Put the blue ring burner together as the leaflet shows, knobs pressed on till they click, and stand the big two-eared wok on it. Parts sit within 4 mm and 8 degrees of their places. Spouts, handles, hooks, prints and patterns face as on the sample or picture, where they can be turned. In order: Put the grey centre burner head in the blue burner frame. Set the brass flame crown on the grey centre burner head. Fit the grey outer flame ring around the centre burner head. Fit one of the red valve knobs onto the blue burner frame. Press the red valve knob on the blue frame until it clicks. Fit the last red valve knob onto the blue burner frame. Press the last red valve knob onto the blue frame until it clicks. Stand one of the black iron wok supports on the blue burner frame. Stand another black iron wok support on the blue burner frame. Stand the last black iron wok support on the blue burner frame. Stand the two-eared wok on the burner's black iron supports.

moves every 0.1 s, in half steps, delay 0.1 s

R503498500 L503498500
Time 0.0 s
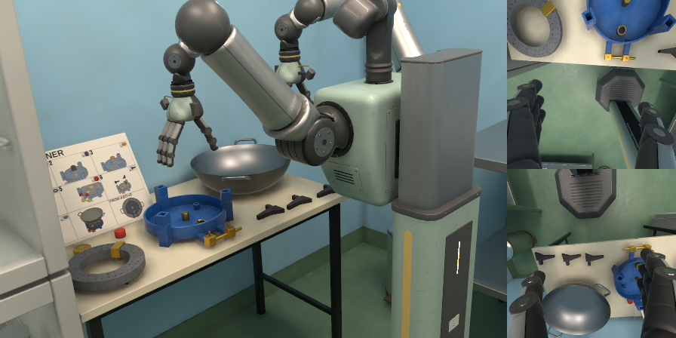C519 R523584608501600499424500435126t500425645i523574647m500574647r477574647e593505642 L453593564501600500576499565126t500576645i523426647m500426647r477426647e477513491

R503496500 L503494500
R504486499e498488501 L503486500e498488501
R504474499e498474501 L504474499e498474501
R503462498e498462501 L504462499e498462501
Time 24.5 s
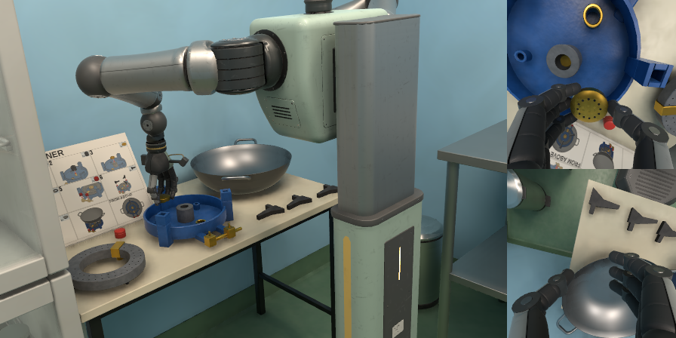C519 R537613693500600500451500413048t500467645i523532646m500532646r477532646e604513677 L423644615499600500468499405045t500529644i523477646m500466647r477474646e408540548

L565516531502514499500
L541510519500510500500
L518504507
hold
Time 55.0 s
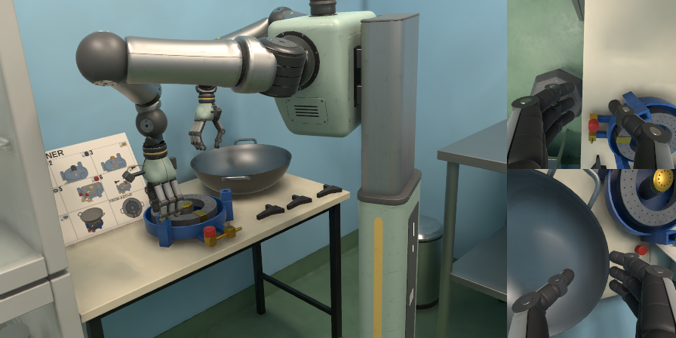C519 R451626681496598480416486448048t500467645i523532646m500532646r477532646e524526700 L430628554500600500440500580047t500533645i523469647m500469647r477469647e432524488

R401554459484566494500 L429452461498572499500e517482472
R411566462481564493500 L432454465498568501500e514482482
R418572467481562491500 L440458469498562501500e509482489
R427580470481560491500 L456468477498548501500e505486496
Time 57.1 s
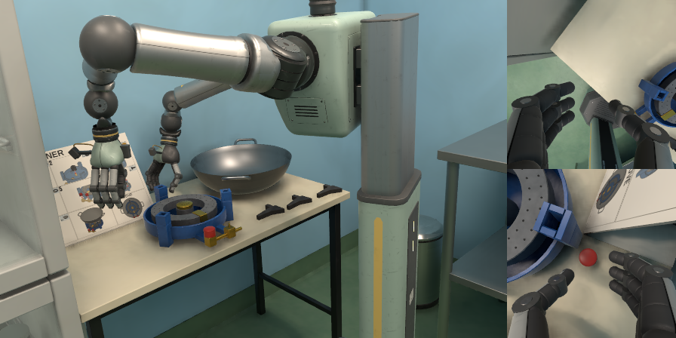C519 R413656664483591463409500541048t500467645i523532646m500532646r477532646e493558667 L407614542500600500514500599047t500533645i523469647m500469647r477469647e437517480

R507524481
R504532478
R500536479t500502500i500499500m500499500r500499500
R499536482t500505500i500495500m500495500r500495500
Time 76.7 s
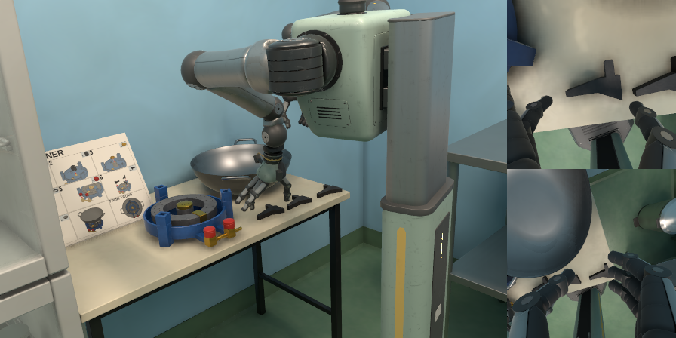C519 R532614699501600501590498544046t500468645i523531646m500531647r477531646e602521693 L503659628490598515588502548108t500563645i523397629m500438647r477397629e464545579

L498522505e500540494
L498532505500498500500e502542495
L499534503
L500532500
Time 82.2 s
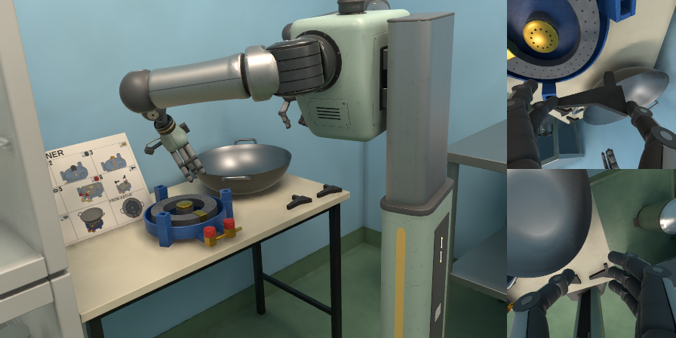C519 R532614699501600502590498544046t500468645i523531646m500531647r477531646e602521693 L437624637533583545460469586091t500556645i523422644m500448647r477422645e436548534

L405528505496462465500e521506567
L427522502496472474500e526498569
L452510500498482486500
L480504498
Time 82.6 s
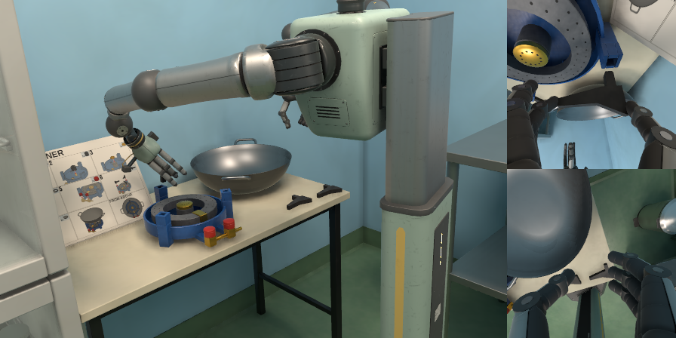C519 R532614699501600502590498544046t500468645i523531646m500531647r477531646e602521693 L419630638540576551435484574091t500556645i523422644m500448647r477422645e440550545

hold
L500496496
hold
L502500495502500499500
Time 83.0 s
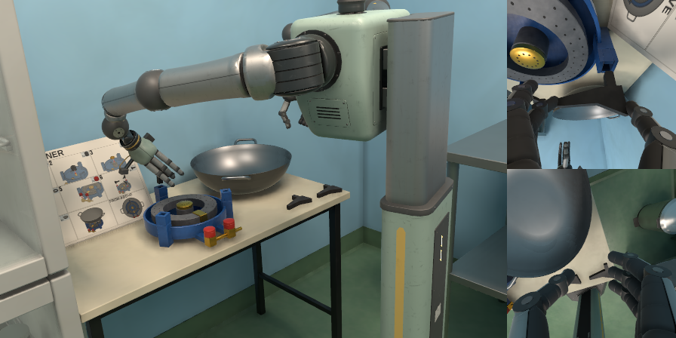C519 R533614699501600502590498544046t500468645i523531646m500531647r477531646e603521693 L417630638540576552433485573091t500556645i523422644m500448647r477422645e441550548

L498506494504500494500
L493510494506502489500
L496514495
L500520496503502497500
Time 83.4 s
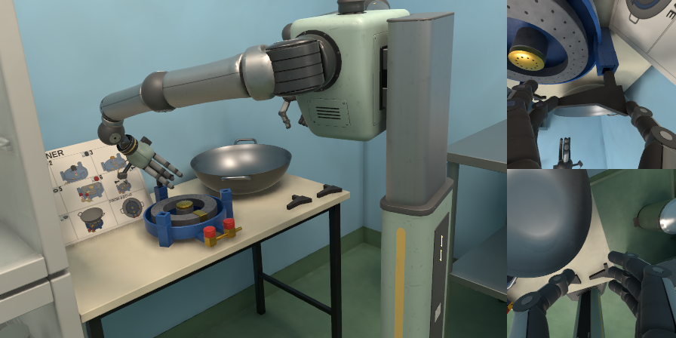C519 R532614699501600502590498544046t500468645i523531646m500531647r477531646e603521693 L416632638544572554433486573091t500556645i523422644m500448647r477422645e443552552

L502526495
L502526495
L502522495
L502520495
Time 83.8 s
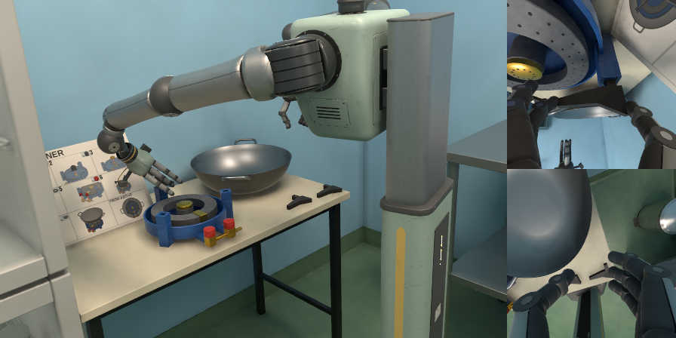C519 R533614699501600502590498544046t500468645i523531646m500531647r477531646e603521693 L416638638545571554434486573091t500556645i523422644m500448647r477422645e447556557

hold
L503500497
hold
hold
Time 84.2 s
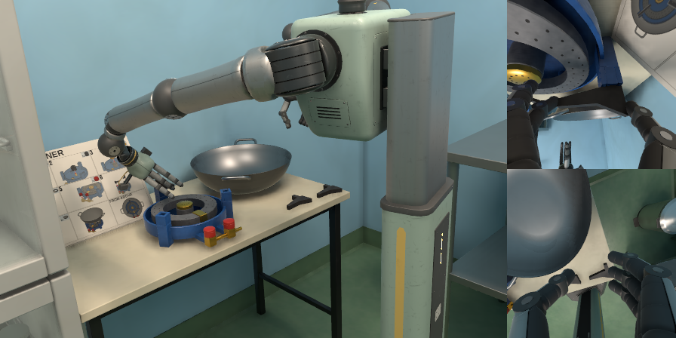C519 R533614699501600502590498544046t500468645i523531646m500531647r477531646e602521693 L416640638545571554434486573091t500556645i523422644m500448647r477422645e448558558

Lt500481500i500501501m500530497
L502500495501502502500t500494500i500500501m500511500
Lt500501500i500500499m500500501
Li500500499m500500501
Lt500501500m500500501
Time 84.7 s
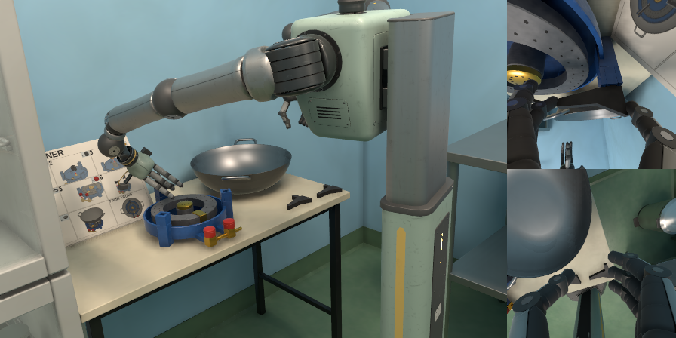C519 R533614699501600501590498544046t500468645i523531646m500531647r477531646e602521693 L415640638545571554434485574094t500557645i523422645m500446647r477422645e448558558

Li500499500
Lt500503501i500498500m500498500r500498499
Lt500504501m500497500
L504496494
L506496493t500502500i500492495m500496499r500491495
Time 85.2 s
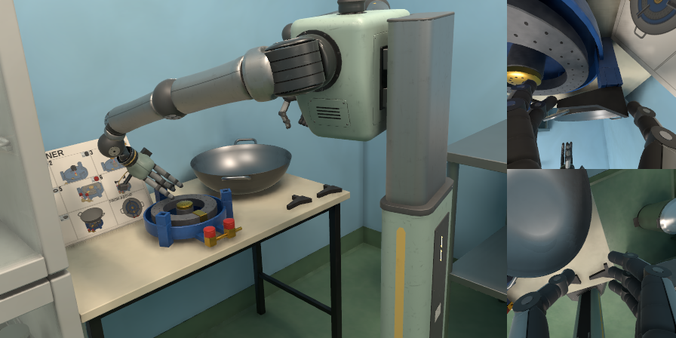C519 R533614699501600501590498544046t500468645i523531646m500531647r477531646e602521693 L415640638545571554434485574100t500561646i523420644m500443647r477421644e448558558

Lt500502499i500486492m500496499r500485491
Li500484490r500484490
Lt500501500i500486491m500498500r500487491
Li500491493r500491493
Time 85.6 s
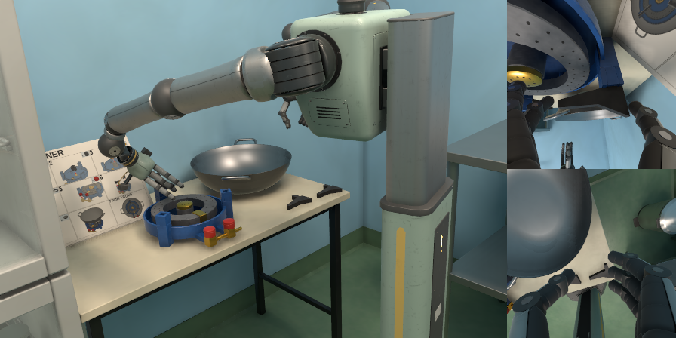C519 R533614699501600501590498544046t500468645i523531646m500531647r477531646e602521693 L416640638545571554434485574106t500563645i523408637m500439647r477408637e448558557

Rt500498501i500504501m500502501r500504501
Rt500487504i500519503m500512503r500517502 Li500497497r500496497
Rt500476504i500545498m500527503r500543498 Lt500500499
Rt500466501i500558487m500536500r500558487
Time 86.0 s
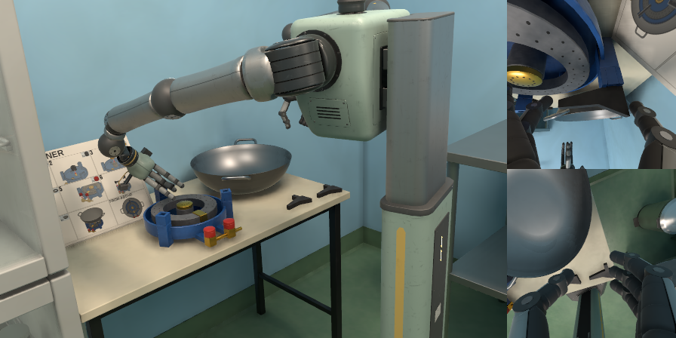C519 R533614699501600501590498544053t500464646i523537648m500535648r477537648e602521693 L416640638545571554434485574108t500563646i523399630m500438647r477398630e448558557

Rt500470498i500549481m500531497r500551481
Ri500523488m500518496r500527487
Rt500487496i500511493r500511493
Ri500506496r500505496
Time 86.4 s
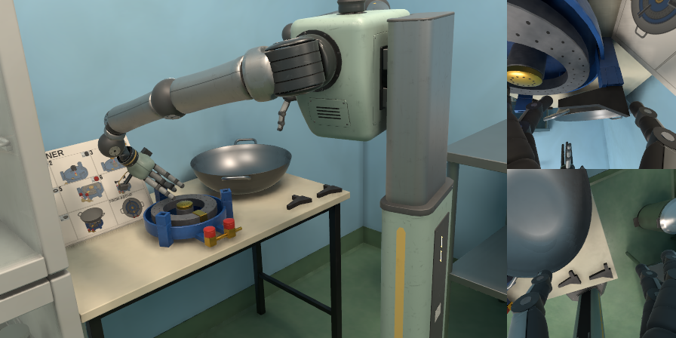C519 R533614699501600501590498544123t500431648i523595635m500572648r477596634e602521693 L416640638545571554434485574108t500564645i523398629m500438647r477397629e448558557

Ri500505496r500504496
R505504491t500501499m500497500 L503488497
R512518482t500506500m500493500 L504474494
R523540467t500509500i500502498m500490500 L503460486501502502500
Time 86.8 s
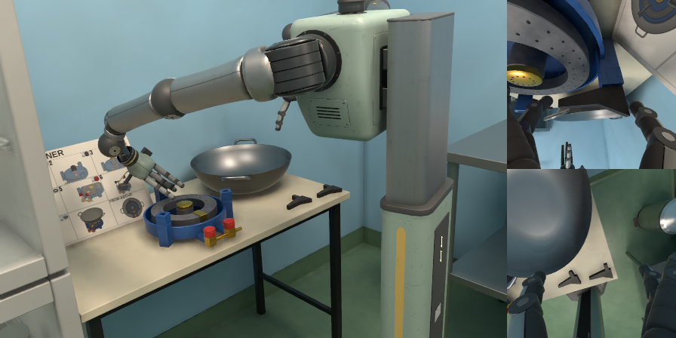C519 R533615699501600501590498544126t500426645i523600631m500573647r477601630e603521693 L416640638545571554434485574108t500564645i523398629m500438647r477397629e447557557

R535564449t500504501m500498501r500501500 L502452469500504504500
R543580437t500504501i500501499m500494502r500499502 L502454441495508509500
R547588431500500500500t500499499i500503497m500498499r500500501 L499466408491516515500
R549590430t500502499m500498499e516552502 L497476389490520517500e465470410
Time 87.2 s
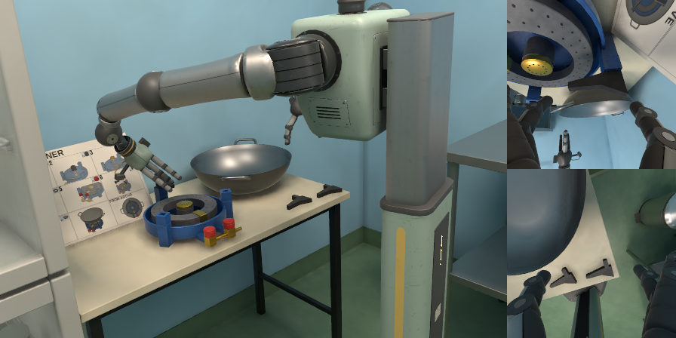C519 R540628689501600501590498544116t500432646i523599632m500566648r477603629e607528693 L415631632544574552437484576108t500564645i523398629m500438647r477397629e440550546

R552592431t500502499m500499499e517560499 L499480382491520519500e470474406
R549588435500500500500t500501500e512556497 L500482383489520520500e481470411
R547586435t500504501i500501499m500493501r500499501e507550497 L498482386488520518500
R540572445t500502500i500504497m500499500r500502498 L498482386488520518500
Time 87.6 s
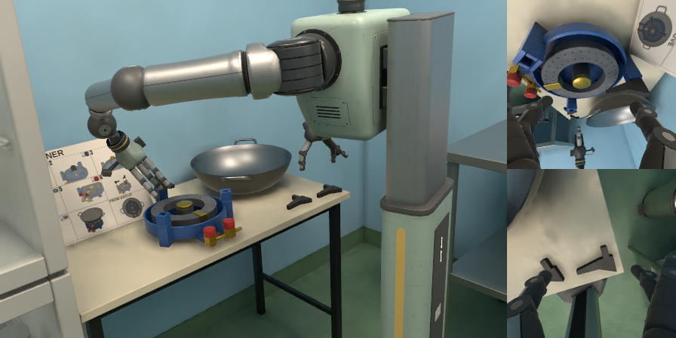C519 R550648675502600501590498544110t500435645i523599632m500563647r477601631e611539693 L414626607538583540451482585108t500564645i523398629m500438647r477397629e433544523

R528548463t500503500i500503497m500497500r500501499 L497480387488520518500
R517526478t500499499i500504496m500503499r500502498 L496482385488522518500
R507510491t500500499i500502498 L496482385489522520500e507462428
Rr500503497 L496482385489520520500e512458430
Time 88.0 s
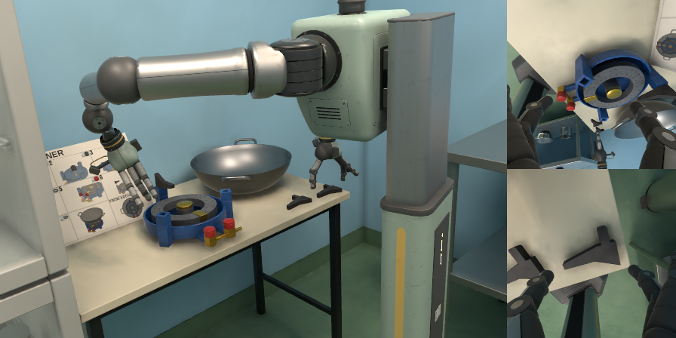C519 R557660666502600501590498544105t500437645i523601630m500559647r477600631e611545692 L413623583531591527467484593108t500564645i523398629m500438647r477397629e433537505

L497480387488518518500e516458429
L497480387488518518500e521460431
L498482386488520518500e525474429
L497480389489520520500e529484428
